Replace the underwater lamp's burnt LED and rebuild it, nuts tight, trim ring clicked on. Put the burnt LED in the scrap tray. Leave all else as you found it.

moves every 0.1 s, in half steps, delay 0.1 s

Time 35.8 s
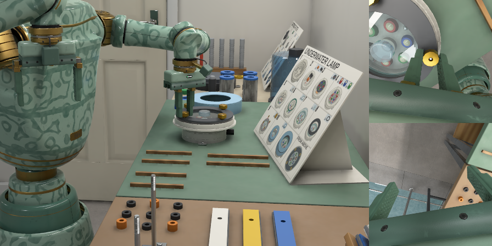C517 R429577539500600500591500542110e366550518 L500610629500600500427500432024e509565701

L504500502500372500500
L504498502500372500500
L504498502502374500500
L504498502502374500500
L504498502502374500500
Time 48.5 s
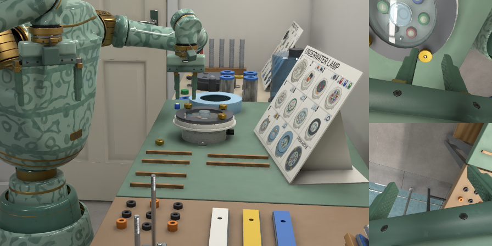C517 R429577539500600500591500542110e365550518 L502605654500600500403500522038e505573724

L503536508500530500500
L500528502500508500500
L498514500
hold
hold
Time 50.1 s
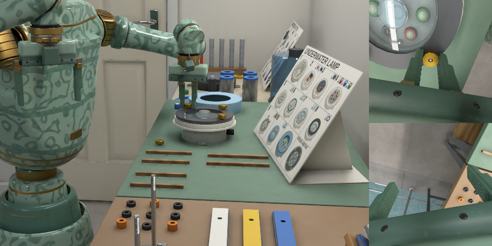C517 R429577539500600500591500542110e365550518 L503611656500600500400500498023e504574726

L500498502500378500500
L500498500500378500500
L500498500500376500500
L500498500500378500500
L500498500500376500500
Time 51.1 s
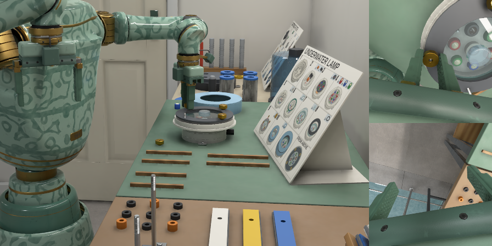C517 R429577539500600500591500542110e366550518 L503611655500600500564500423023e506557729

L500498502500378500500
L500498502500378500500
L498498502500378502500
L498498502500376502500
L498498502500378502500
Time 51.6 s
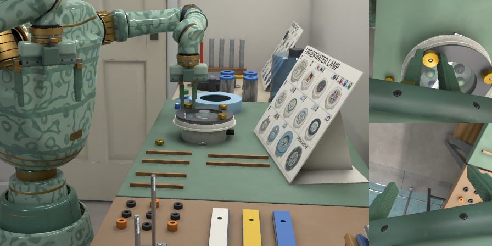C517 R429577539500600500591500542110e366550518 L503611655500600499597500524023e505548728

L498498502500378502500
L496498500500378502500
L496498500500376502500
L496498500500378502500
L496498500500378502500
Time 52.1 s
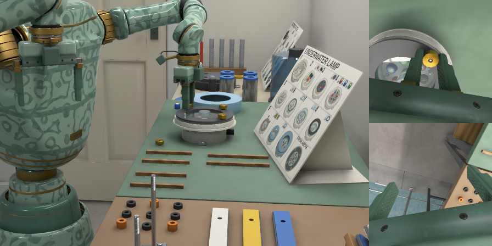C517 R429577539500600500591500542110e366550518 L503611656501600500520500598023e504540727

L496498500500378502500
L496498498498386502510
L496498498498426502500
hold
L500498500500496500500
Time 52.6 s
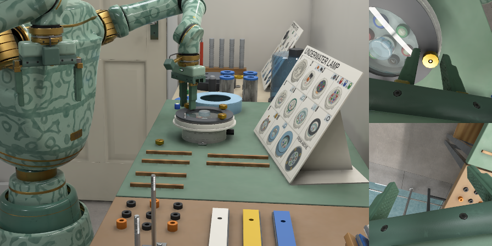C517 R429577539500600500591500542110e366550518 L503611656500600500437500578033e503534725

L500498500500510500500
L498498500500550500500
L498500500500596500500
L500500502500620498500
L500500502500622498500
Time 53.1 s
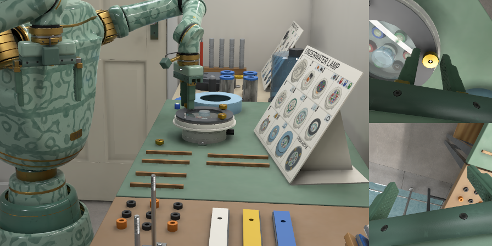C517 R429577539500600500591500542110e366550518 L503611656500600500478500598033e504538727

L500500502500622500500
L500500502500622500500
L500498502500622500500
L500498500500622498500
L500500500500624498500
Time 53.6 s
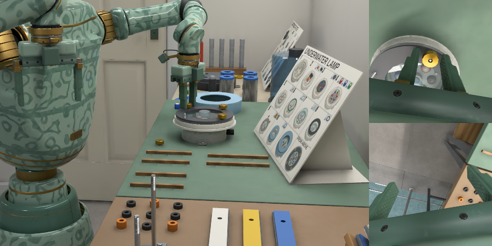C517 R429577539500600500591500542110e366550518 L503611656500600500578500562033e505546728

L498500500500624498500
L498500502500622500500
L500500502500622500500
L500500500500622500500e502536500
L500498500500622498500
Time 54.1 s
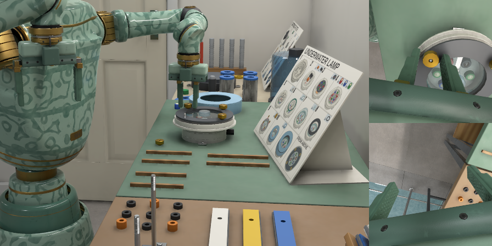C517 R429577539500600500591500542110e366550518 L503611656500600500590500456033e506555729

L500498500500622498500
L500498502500622498500
L498500500500622500500
L498500500500622500500
L500500500500622498500
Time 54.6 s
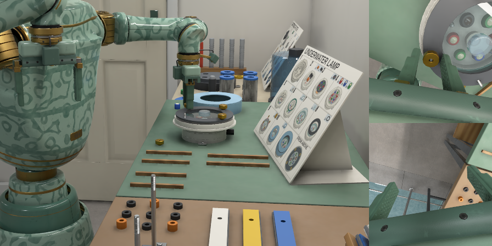C517 R429577539500600500591500542110e366550518 L503611656499600500499500400033e505563728

L500500502500622498500
L500500502500624500500e495538494
L500500500500622500500
L498500500500622500500
L498500500500614498479
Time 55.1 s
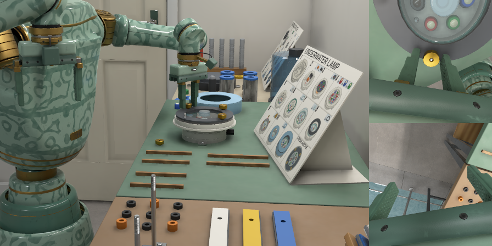C517 R429577539500600500591500542110e365550518 L503611656500600500415500447033e505570727

L500498500500572500500
L500498500500526500500
hold
L500498500500490500500
L500498500500450500500e502490502
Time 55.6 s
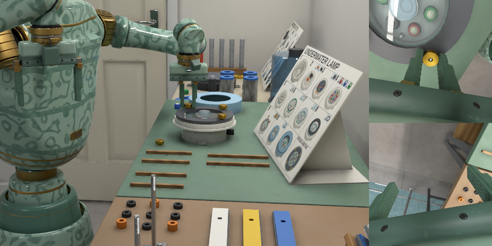C517 R429577539500600500591500542110e365550518 L503611656500600500400500499024e504574726

L500498500500406500500
L500498500500382500500
L500498500500378500500
L500498500500376500500
L500498500500376500500
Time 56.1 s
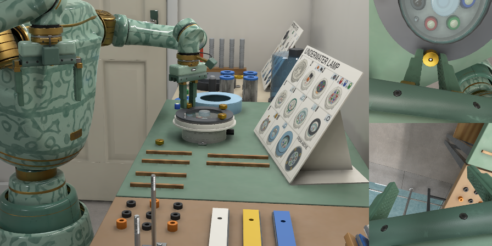C517 R429577539500600500591500542110e365550518 L503611656500600500439500421024e505566728

L500498502500378500500e501472506
L500498502500378500500
L500498502500378500500
L500498502500376500500
L500498502500376500500
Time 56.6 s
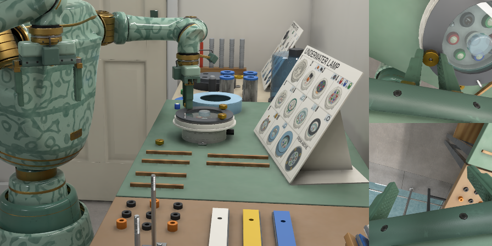C517 R429577539500600500591500542110e365550518 L503611655500600500544500410024e506558728

L500498502500376500500
L500498502500378502500
L500498502500378502500
L498498502500378500500
L498498502500378500500
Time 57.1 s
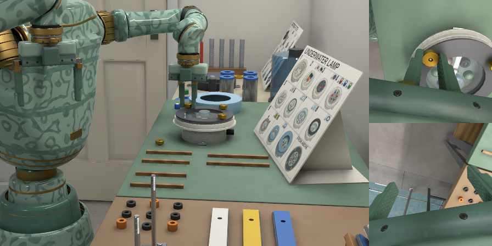C517 R429577539500600500591500542110e365550518 L503611655500600500600500502024e505549728

L498498502500378502500
L496498502500378502500
L496498502500378502500
L496498500500378502500
L496498500500378502500
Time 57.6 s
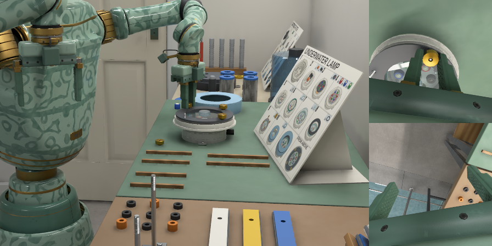C517 R429577539500600500591500542110e365550518 L503611656501600500542500591024e504541727

L496498500500376502500
L496498498498376502500
L496498498498386502500e495476494
L496498498500428502500
L496498498500472500500
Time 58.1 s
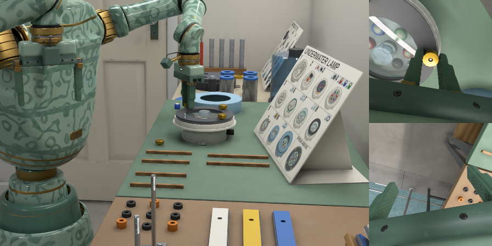C517 R429577539500600500591500542110e366550518 L504611656500600500447500585024e503535726

hold
hold
L496498498498502500510
hold
hold
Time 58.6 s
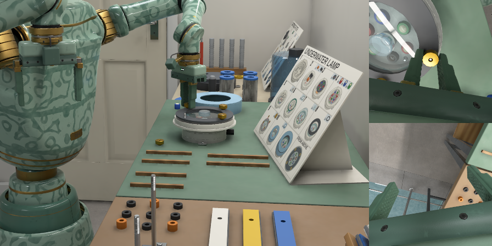C517 R429577539500600500591500542110e365550518 L503611656500600500437500578032e503534726

L498498500500500500500
L500500500500508500500
L500500500500550500500
L500500500500596500500
L500500502500618500500
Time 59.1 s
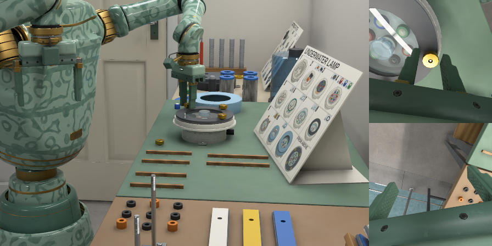C517 R429577539500600500591500542110e365550518 L503611656500600500458500591034e504537726

L500500502500622500500
L498500502500622498500
L498500500500622498500
L500500500500624500500
L500500500500624500500
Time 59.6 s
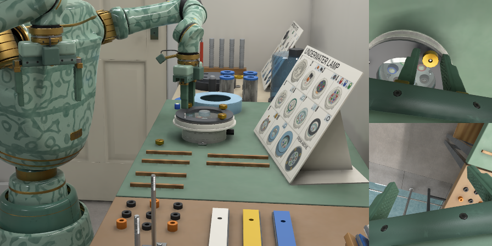C517 R429577539500600500591500542110e365550518 L503611656500600500563500578034e505545728

L500500502500622498500
L500498502500622498500
L500498502500622500500
L500500500500622500500
L498500500500622498500
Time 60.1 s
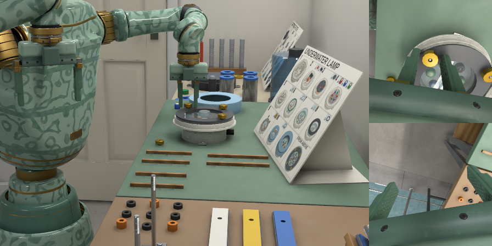C517 R429577539500600500591500542110e365550518 L503610656499600500597500477034e505553729

L498500500500622498500
L500500502500622500500
L500500502500622500500
L500500500500622498500
L498500500500624498500e499538494
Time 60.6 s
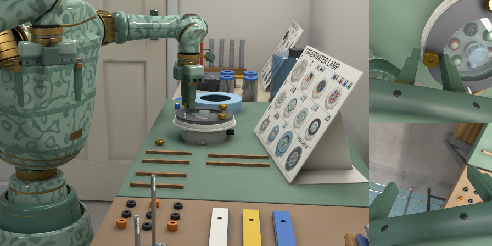C517 R429577539500600500591500542110e365550518 L503611656499600500522500403034e505560729

L498500500500624500500
L500500502500622500500
L500500502500620498500
L500500500500622498500
L500500500500622500500
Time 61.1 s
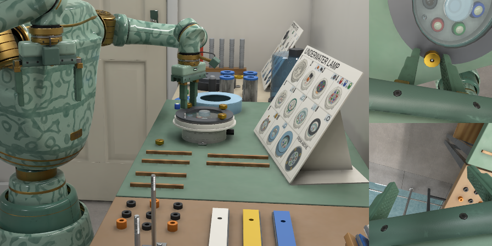C517 R429577539500600500591500542110e365550518 L503611656500600500422500438034e505570728

L500500500500614500478e495536491
L498500502500572500500
L498500502500528500500
hold
L502500502502490500500
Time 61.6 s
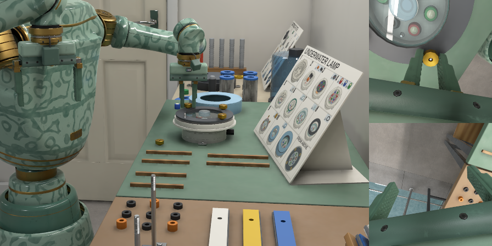C517 R429577539500600500591500542110e365550518 L503611656500600500400500500023e504575726

L502500502502448500500
L500500502500402498500
L502500502500378498500
L502500502500376500500e503468508
L502500502500374500500
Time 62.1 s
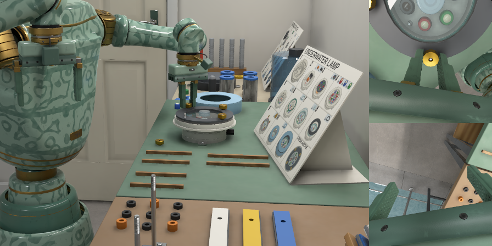C517 R429577539500600500591500542110e365550518 L503611656500600500422500437023e505568728

L502500502500374500500
L502500502500374500500
L502500502500374500500
L502498504500374502500
L502498504500374502500
